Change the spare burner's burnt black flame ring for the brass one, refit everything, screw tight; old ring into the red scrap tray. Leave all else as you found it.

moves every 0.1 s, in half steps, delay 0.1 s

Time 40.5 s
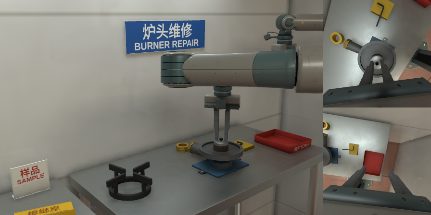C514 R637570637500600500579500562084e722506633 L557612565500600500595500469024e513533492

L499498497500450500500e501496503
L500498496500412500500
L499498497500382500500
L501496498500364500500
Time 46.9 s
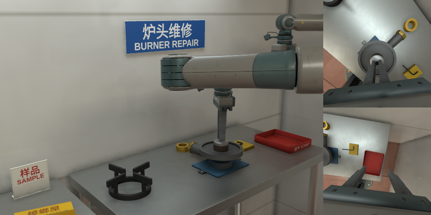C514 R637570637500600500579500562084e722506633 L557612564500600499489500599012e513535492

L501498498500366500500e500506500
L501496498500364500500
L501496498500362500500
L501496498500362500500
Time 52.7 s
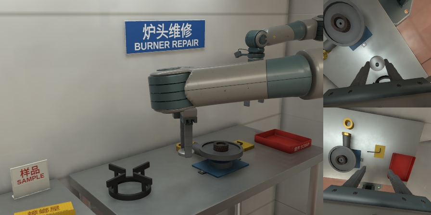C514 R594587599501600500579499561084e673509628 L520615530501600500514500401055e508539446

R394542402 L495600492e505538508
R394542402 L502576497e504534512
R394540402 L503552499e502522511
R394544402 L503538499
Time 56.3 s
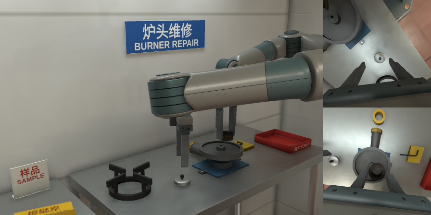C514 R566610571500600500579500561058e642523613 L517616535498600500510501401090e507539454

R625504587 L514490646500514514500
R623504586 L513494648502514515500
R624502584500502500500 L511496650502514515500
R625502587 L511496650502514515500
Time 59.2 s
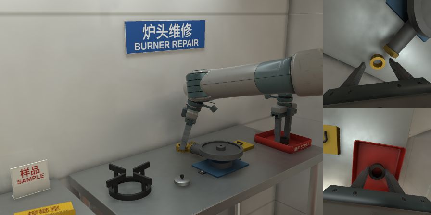C514 R638637624500600500581500558058e714535636 L522635609474597504487500401090e534550524

hold
hold
hold
hold
R499498497500500500526 L500498496498500499460
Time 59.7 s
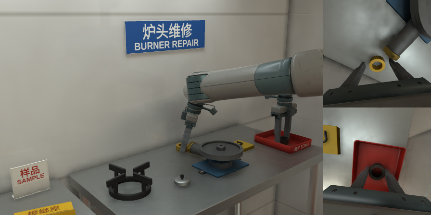C514 R638637624500600500581500558058e714535636 L522637609474597504487500401090e534552523

L500498496498500499460
L501498498500500500460
L501498498500500500490
R501494498 L501494498500500500490
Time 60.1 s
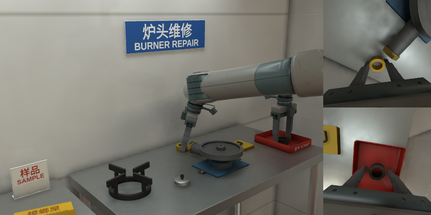C514 R637637624500600500581500558084e714535636 L522638609475597503487500401058e535552524

R501478498 L501476498500500500490
R501452498 L501450498
R501418498 L499412497
R501386498 L503382492
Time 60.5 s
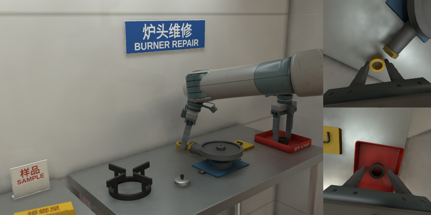C514 R637633625500600500581500559084e715533636 L522634609475597503487500401058e534551523

R501364503e518430497 L517366477
R501354510e515424495 L533372455
R500352519500498500500e519424493 L556406424
R499352528500496500500e515426491 L575444401
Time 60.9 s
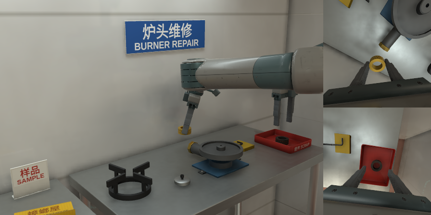C514 R638612626500600500581500559084e719523636 L525614605474597504487500401058e529541520

R498352532 L587474382e455486433
R498352537500496500500 L594488375e459494434
R498358537 L596494371e467500444
R499366535500496500500 L597498374e473506450
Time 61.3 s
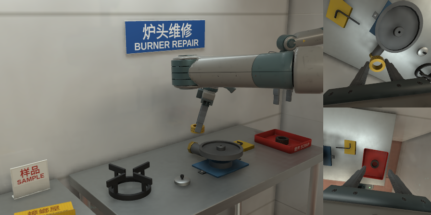C514 R637589631499600500580500560084e722511634 L539609588474596504487501401058e522537509

R499390528 L593502377498500499500e479512458
R500418519 L586508387e484514466
R501450510 L566522411e491522477
R500474504 L545532441e496522488
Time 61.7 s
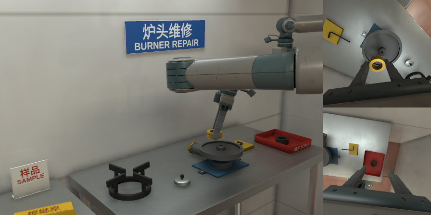C514 R637572636499600500579501561084e723503632 L554611568474596504487501401058e517538500

L524528466
hold
hold
R502498497
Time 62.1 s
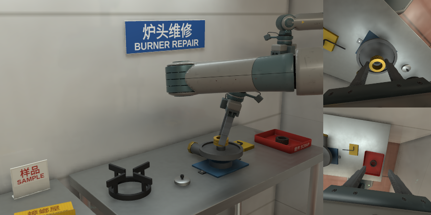C514 R637571637500600500579501561084e722502632 L557614564475597503487500401058e517540500

hold
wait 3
R499498497
R499498494
hold
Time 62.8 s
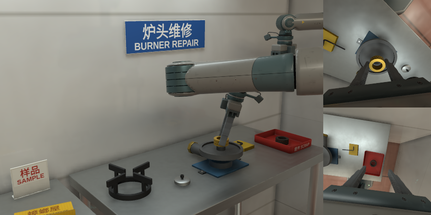C514 R637571637500600500579500561084e722502632 L557614564475597503487500401058e517541500

hold
R499498497
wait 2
L500504500
L498512499
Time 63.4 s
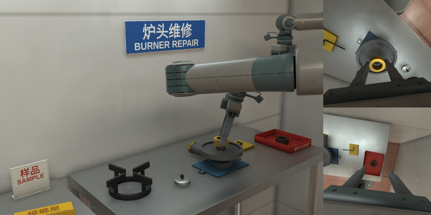C514 R637571637500600500579500561084e722502632 L557614564475597503487500401058e517541500

L498518499
L499520497
L501520498
L501518498
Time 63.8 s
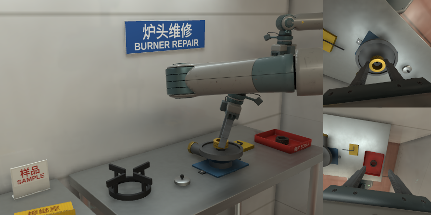C514 R637571637500600500579500561084e722502632 L557617565475597503487500401058e517542500

L501512498
L501506498
hold
hold
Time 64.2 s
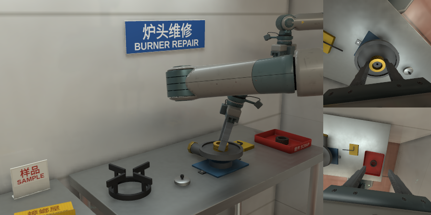C514 R637571637500600500579500561084e722502632 L557620565475597503487500401058e518544500

L501500498500500500526
hold
hold
hold
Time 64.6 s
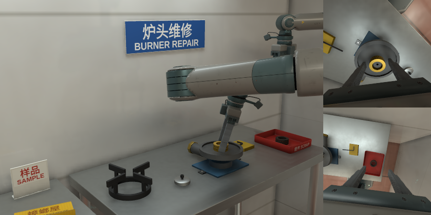C514 R637571637500600500579500561084e722502632 L557620565475597503487500401084e518544500

L499496497
L499480497
L495460492
L479446477500494496500
L455444455501488491500
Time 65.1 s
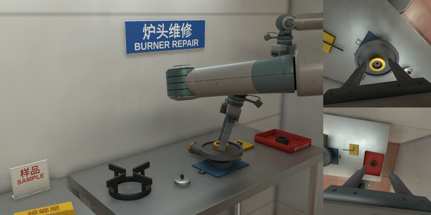C514 R637571637500600500579500561084e722502632 L557618564475597503487500401084e517543500

L431458433502482485500
L413478416504478483500e456484368
L403494407503474481500
L398500404503474481500
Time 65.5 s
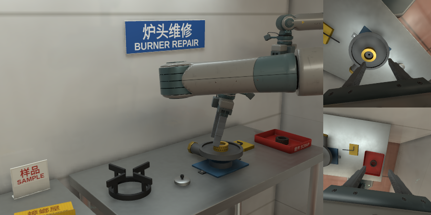C514 R637571637499600500579501561084e722502632 L548611556481598502495501400084e511539485

L399502402500474481500
L400504403500474481500
L404520405499474483500
L410540414499474483500e502508390
